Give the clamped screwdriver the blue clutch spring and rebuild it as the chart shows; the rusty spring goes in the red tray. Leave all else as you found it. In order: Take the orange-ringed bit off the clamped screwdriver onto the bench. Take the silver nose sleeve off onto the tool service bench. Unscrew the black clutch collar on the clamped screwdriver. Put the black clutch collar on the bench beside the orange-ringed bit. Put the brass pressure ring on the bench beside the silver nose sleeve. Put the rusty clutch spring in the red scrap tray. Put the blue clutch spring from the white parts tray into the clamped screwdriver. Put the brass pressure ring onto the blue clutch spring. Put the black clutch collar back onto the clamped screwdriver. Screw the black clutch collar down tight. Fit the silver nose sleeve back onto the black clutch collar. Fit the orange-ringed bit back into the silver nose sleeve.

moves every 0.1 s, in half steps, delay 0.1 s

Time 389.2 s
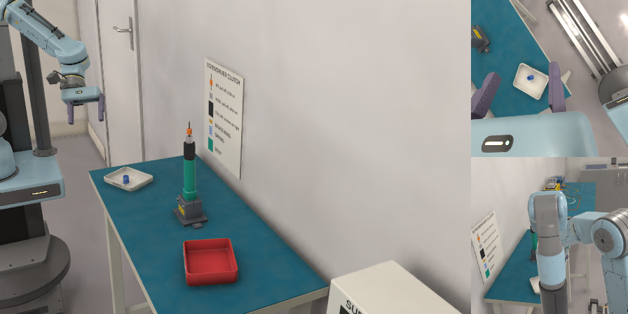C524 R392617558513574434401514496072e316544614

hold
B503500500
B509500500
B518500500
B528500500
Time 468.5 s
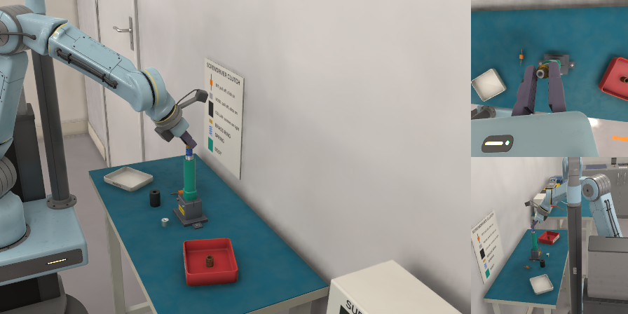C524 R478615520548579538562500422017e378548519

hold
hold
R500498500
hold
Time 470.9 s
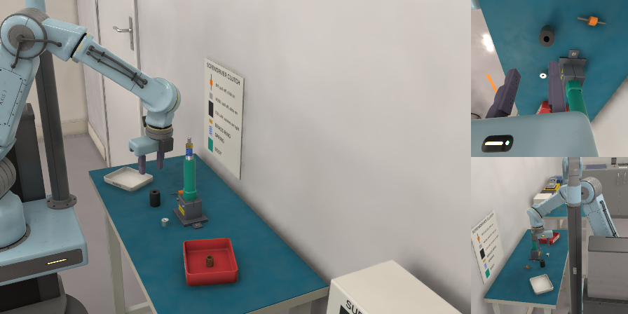C524 R453639535492599507570500572042e385551524

R490526521495424488500
R491538519495432488500
R493542512497452492500
R498538506498474496500
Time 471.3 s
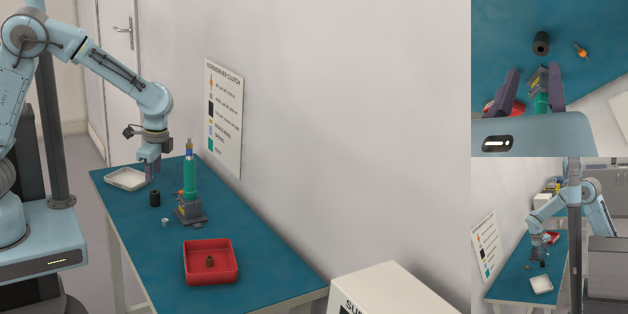C524 R452646540499600500522500598042e385550525

R500524502
R500510502
hold
hold
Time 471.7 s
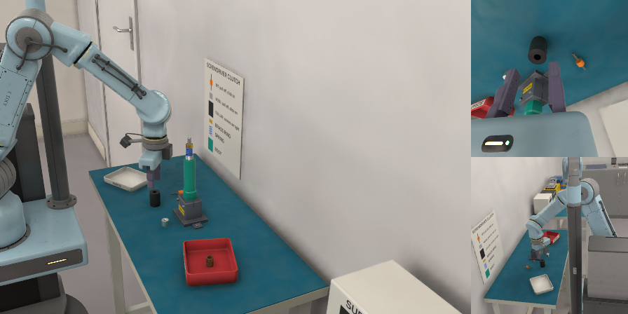C524 R451650540500600500515500599042e387551525

R500516498
R500532498
R498546498
R498550498
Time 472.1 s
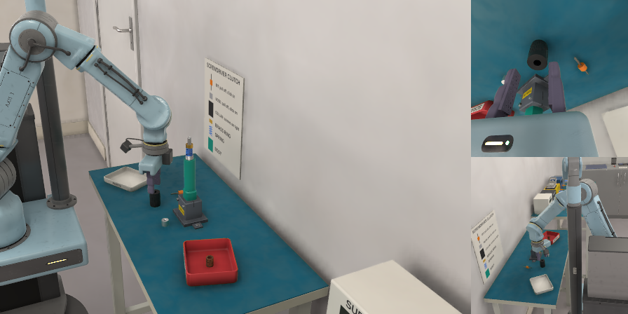C524 R451655540500600500515500599042e389552525

R500544498
R500530500
R500514500
hold
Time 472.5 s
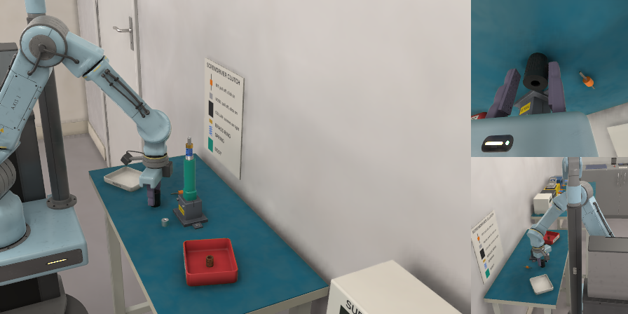C524 R451663540500600500515500599042e394555525

hold
R500500498500500500460
R498500496500500500460
R498500496500500500461
R500498498
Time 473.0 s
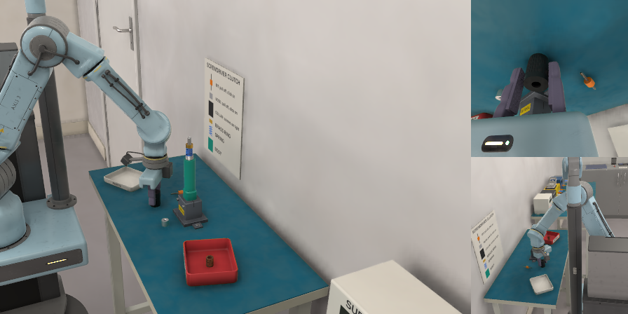C524 R451663539500600500515500599029e395555525

R500484500
R500466498500496500500
R497442492500484500500
R491422483502470500500
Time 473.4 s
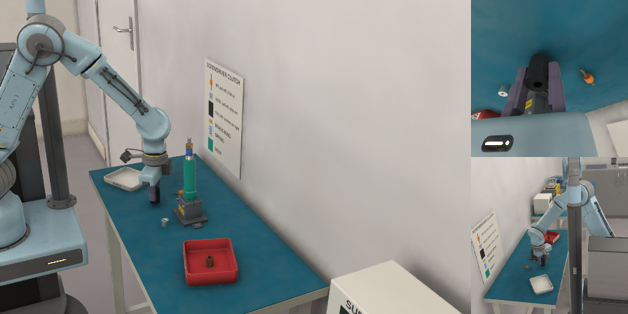C524 R451658539500600500513500599027e390553524

R484414471502450500500
R481416461500436500500
R481418457500432500500
R479418456500430500500
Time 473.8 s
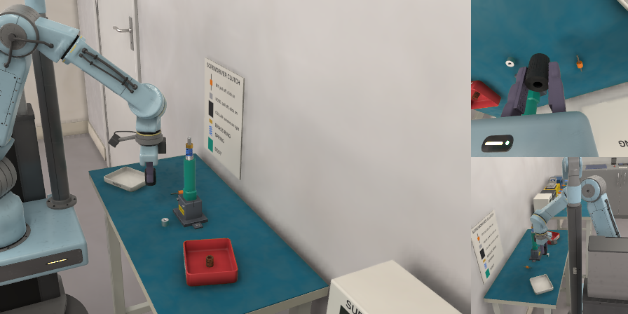C524 R448642533500600500480500598027e379548521

R481422457502430500500
R481422457502432500500
R485422455500432500500
R495426462500428500500
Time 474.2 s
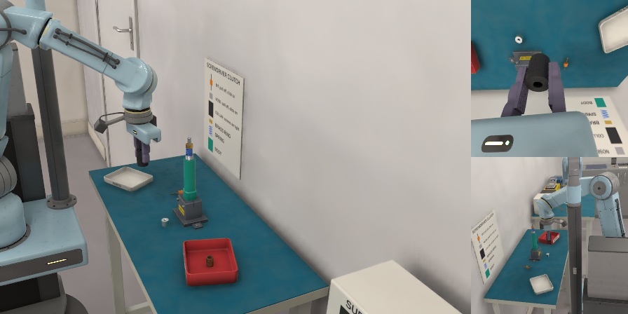C524 R444624523500600500434500575027e367545520

R507428464500422500500e489498485
R526436474502418500500e510504473
R545444481502412498500e534510466
R568460497502412498500
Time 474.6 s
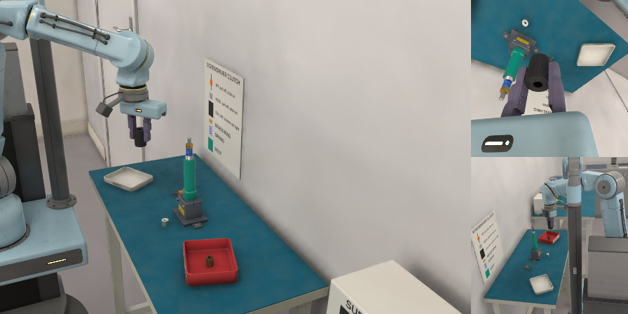C524 R445608515500600500404500527027e365544517

R585472510500414500500
R597482517500416500500
R597488519500418498500
R573508515500426498500
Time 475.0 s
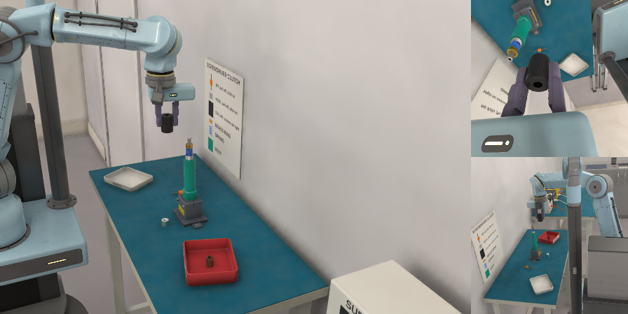C524 R462601516500600500407500463027e382550508

R541536509500438500500
R518544501500454500500
R508536499502472498500
R500518498502486498500
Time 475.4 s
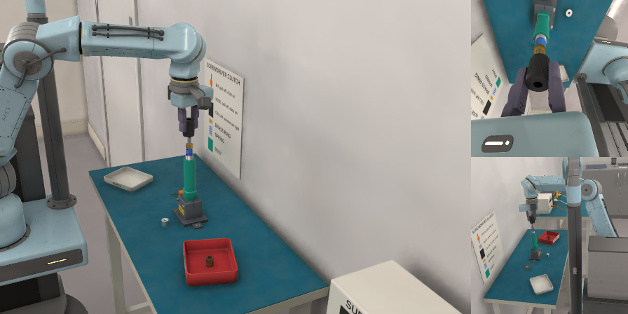C524 R473606518499600500434499425027e394557505

R498506500500494500500
hold
R500500500
hold
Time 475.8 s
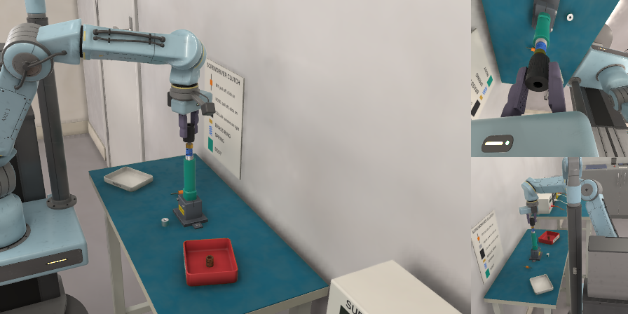C524 R473609518500600500440500420027e393557504

R500504500
R502510500
R502514500
R500514500
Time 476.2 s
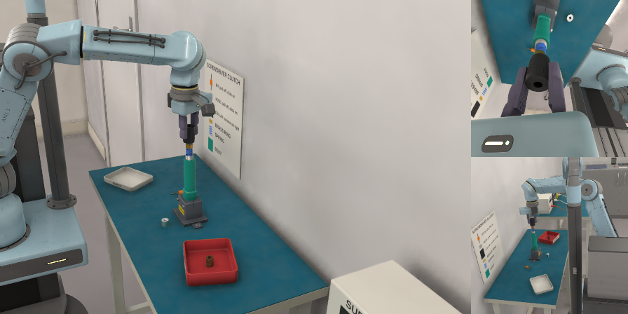C524 R474610518500600500439500420027e394557503

R500518500
R500522500
R500522500
R498520500
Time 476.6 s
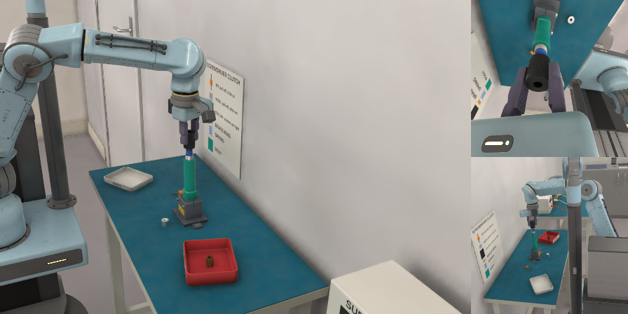C524 R474614518500600500439500420027e394558503

R500518500
R500516500
R500516498
R500512498
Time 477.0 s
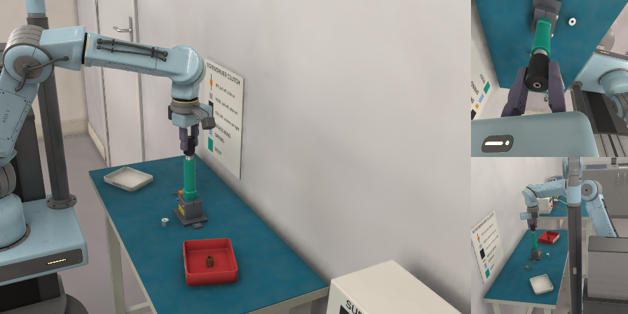C524 R474618518500600500439500420027e394558502

R500508498
hold
hold
R498502500500526500500
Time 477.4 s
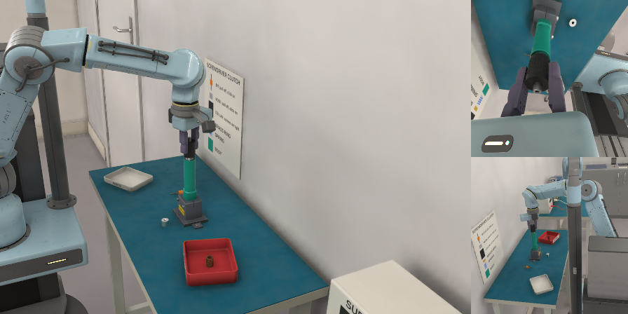C524 R474619519500600500440500420027e395558502

R496502502500556500500
R494504506500580500500
R495504508498596502500
R495504508498604502500
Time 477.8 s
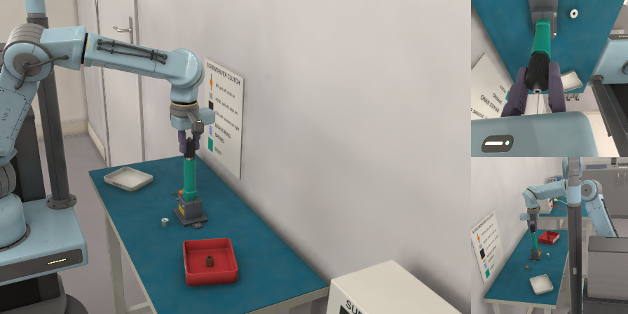C524 R473619519500600501415501447027e394557504

R497504508498604502500
R501504508498606502500
R503504508500606504500
R505504508500604504500
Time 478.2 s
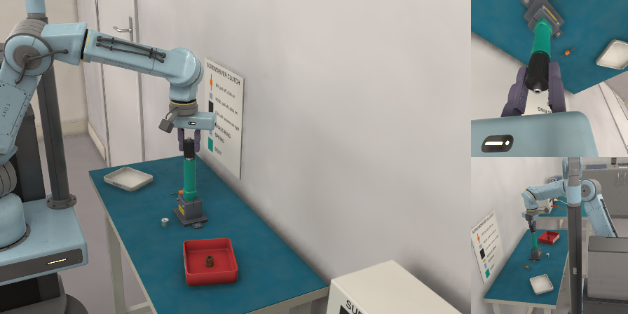C524 R473619522501600501402501522027e393555509

R508504507500604504500
R508504505500604504500
R510504503500606504500
R510504501500606504500
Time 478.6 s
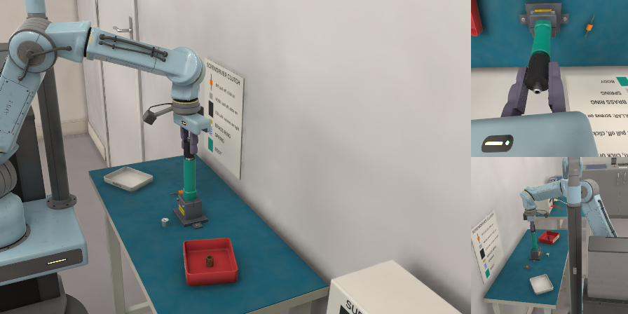C524 R474619524502600500446501584027e393555514

R512504499502608504500
R512504497502608504500
R511504493502610504500
R511504493502610504500
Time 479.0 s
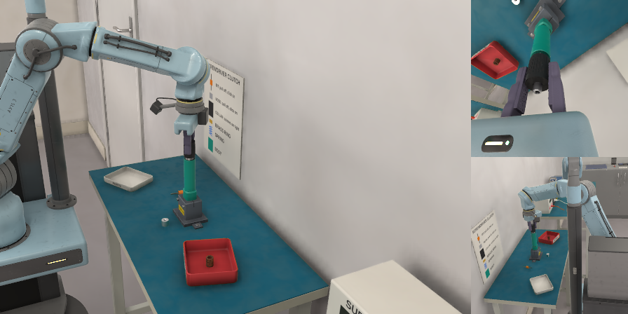C524 R477619524502600499533500595027e396556519

R509504491504610504500
R507504488504610504500
R505504486504610502500
R503504486502610502500
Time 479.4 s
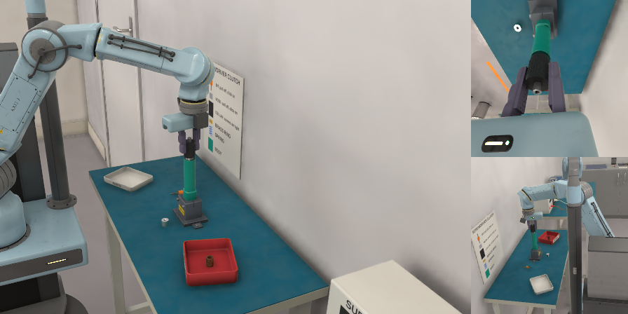C524 R479619523501600499587500549027e398557522

R501504486502608502500
R497504486502608502500
R495504488502608502500
R493504487502608502500
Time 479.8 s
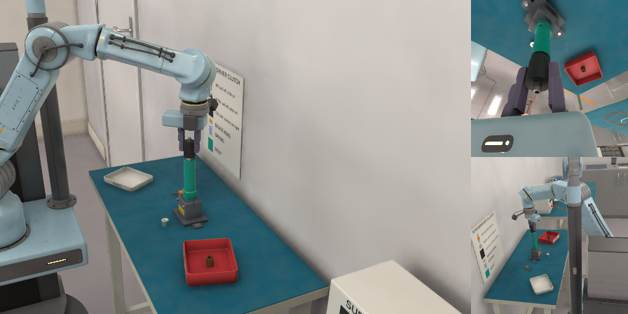C524 R479619520501600499595499470027e398557525

R491504489502608502500
R491504491502610502500
R488504493502610502500
R488504497502608502500
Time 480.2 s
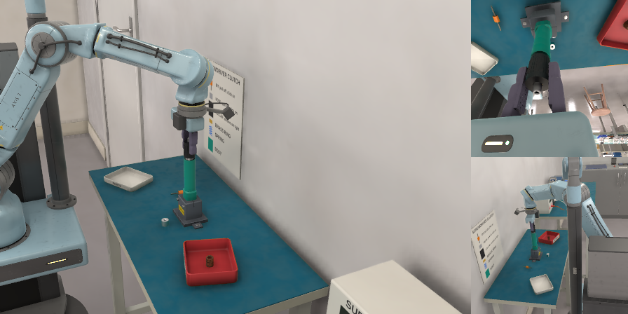C524 R477619518500600499543499410027e397557529

R488504499502602502500
R490504501502588502500
R494504502502564502500
R498504500502532502500
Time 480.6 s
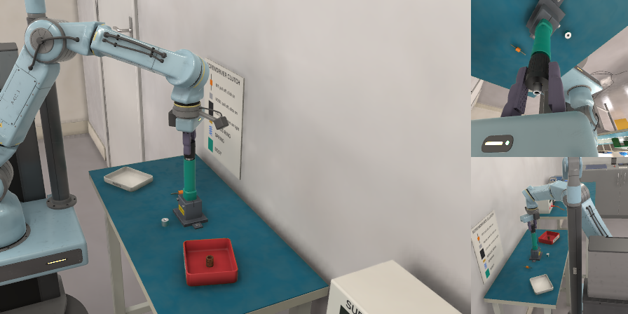C524 R475619518501600500470500404027e395556533

hold
hold
R498502496500502500510
R498500494502496500500
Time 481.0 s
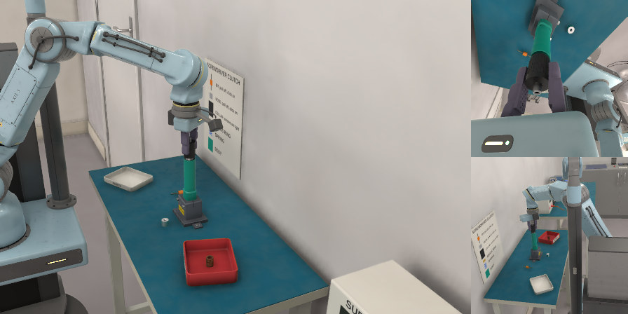C524 R474619518500600500458500409027e395556534

R502498496502474502500
R506498496502450500500
R510500499500424500500
R512498499500404500500
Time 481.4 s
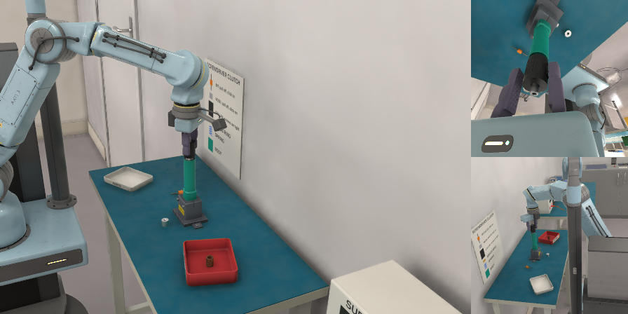C524 R475619517500600500476500403037e395556532

R516500503502396500500
R514500503502398498500
R513502509500394498500
R511500511500390500500
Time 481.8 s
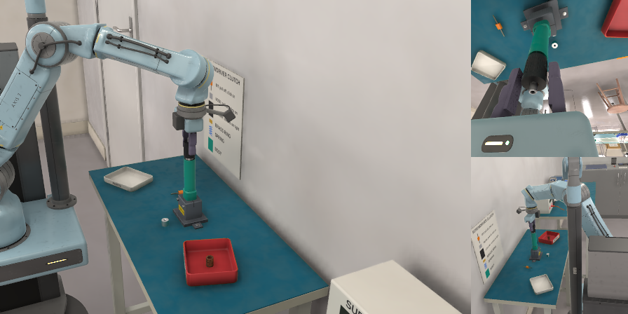C524 R478619517500600500548500412037e398557528

R509500513500390500500
R507500513502390498500
R503500514502392498500
R499500516500390500500
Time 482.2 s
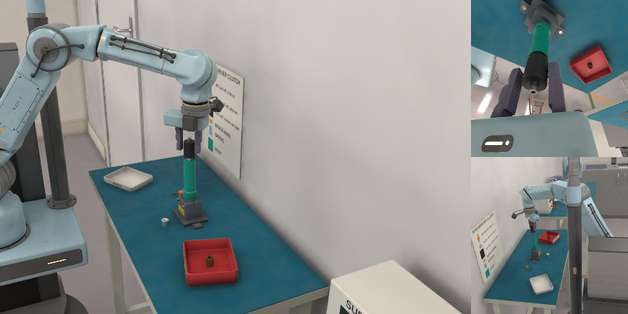C524 R480619520500600500597500476037e399558524

R495500516500392500500
R495500514500392500500
R491500511502390498500
R487500511502390498500
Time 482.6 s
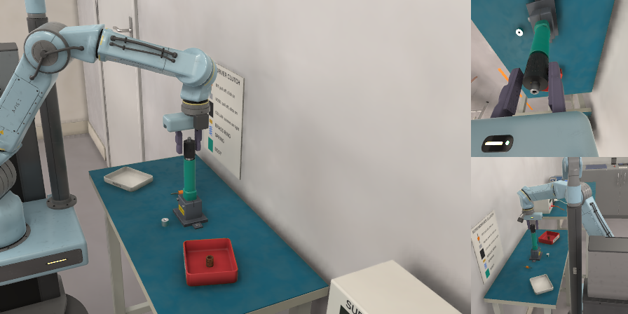C524 R479619523500600500583500556037e399558521

R485498507500392498500
R488500505500394500500
R486500503500396500500
R484500499500396498500
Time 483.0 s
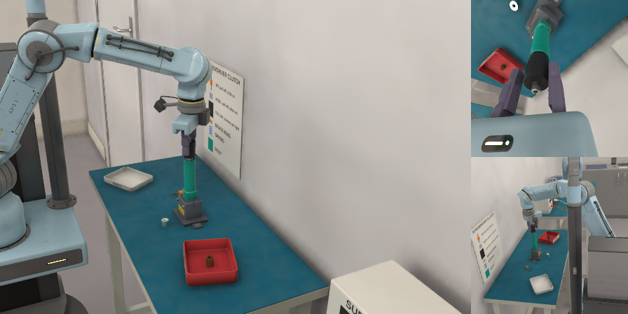C524 R476619525500600500515500599037e396557517

R484500497502396498500
R486500493502396500500
R489500491500398500500
R491500489500400498500
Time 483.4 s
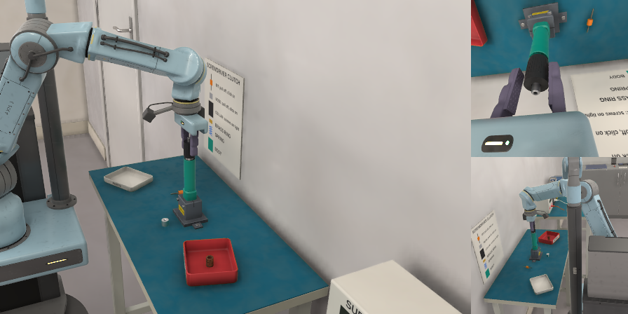C524 R473619524500600501440499580037e394555513

R493500487502400498500
R495500486502400500500e495500486
R499500486500402500500
R501500486500400498500
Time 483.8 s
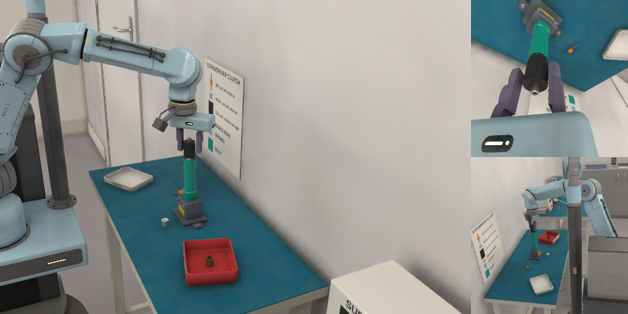C524 R472619521500600500400500508037e392555508

R503500484502400498500
R505500486502400500500
R509500489500402500500
R509500491500412498500
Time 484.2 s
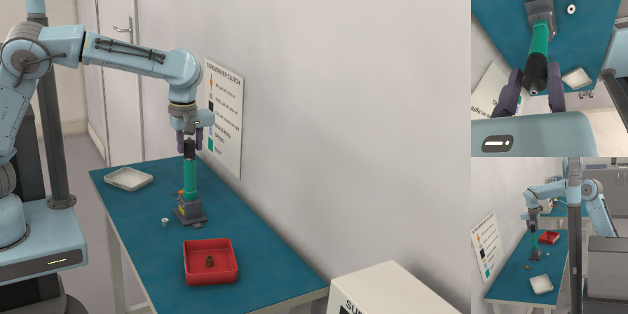C524 R472619519500600500416500445037e393557504

R509500493502430498500
R506500496502456500500
R502500500500482500500
R500500500
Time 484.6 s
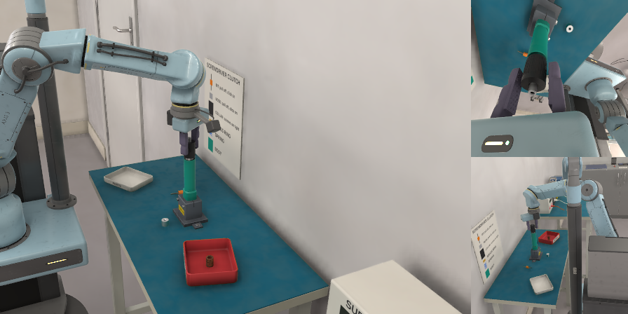C524 R474619517500600501456501410037e395559501

hold
R500500500500502500463
R500500502
R502500504
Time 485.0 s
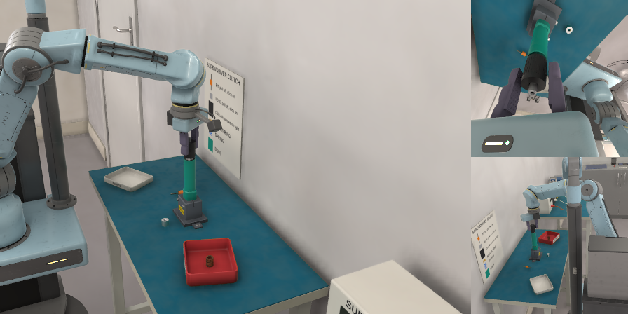C524 R474619517500600500457500410037e395558501

R500500504500518502500
R496500500500544502500
R494502502498570502500
R492502503498588502500
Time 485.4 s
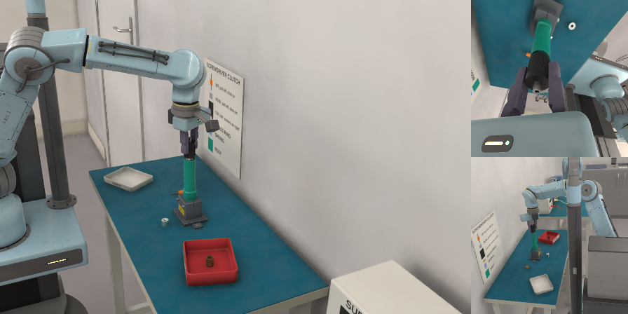C524 R474619519500600500439500421027e394558503

R494502506498600502500
R495502508498602502500
R497502508498600502500
R499502508498602504500
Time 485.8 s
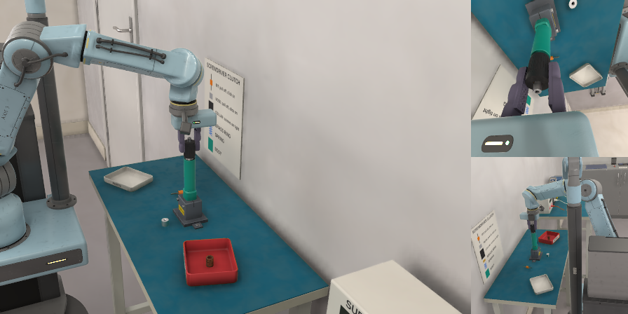C524 R473619520501600501404501473027e393556507

R499502508500604504500
R503502508500604504500
R504502506500606504500
R506502504500606504500
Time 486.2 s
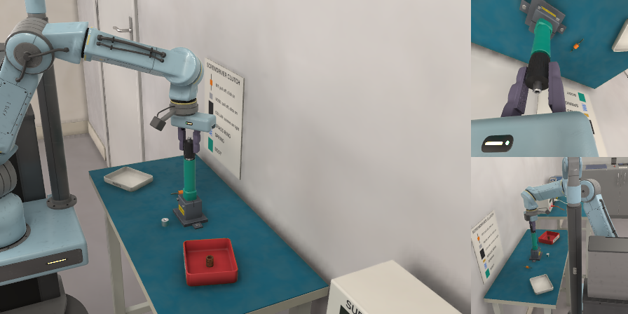C524 R473619523502600500417501556027e393555513

R508502505500606506500
R510502503502606506500
R510504501502606504500
R510504497502606504500
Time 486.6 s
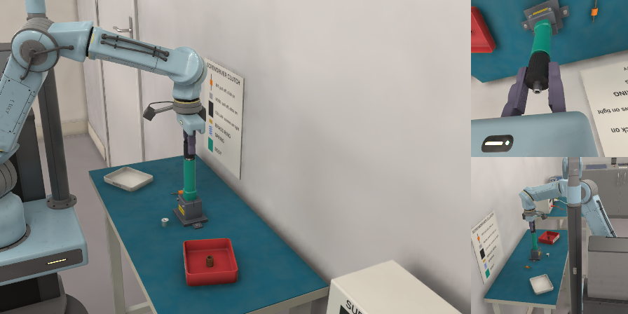C524 R475619524502600499472501596027e394555516

R510504495502606504500
R511504493502608504500
R509504491502608504500
R507504488504610504500
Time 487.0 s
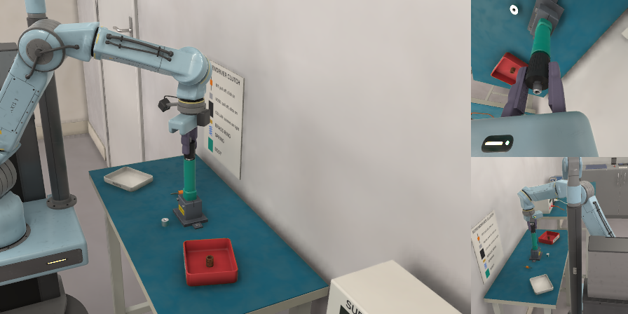C524 R477619524501600499549500587027e396556520

R507504488504612502500
R503504486502612502500
R501504486502612502500
R499504486502610502500
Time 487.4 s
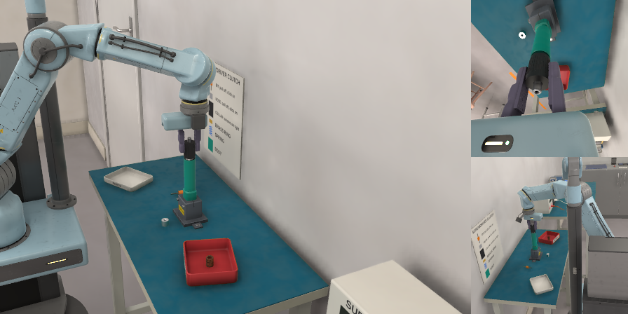C524 R479619522501600499597500523027e398557523

R497504486502610502500
R495504488502612502500
R493504489502612502500
R491504491502610502500
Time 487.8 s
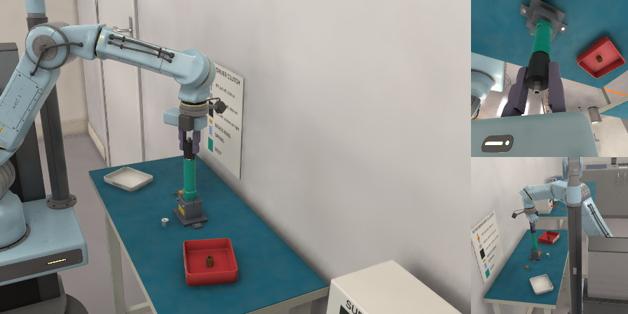C524 R478619519500600499582499443027e398557526

R490504493502608502500
R488504495500604502500
R488504497500604502500
R490504499500594502500
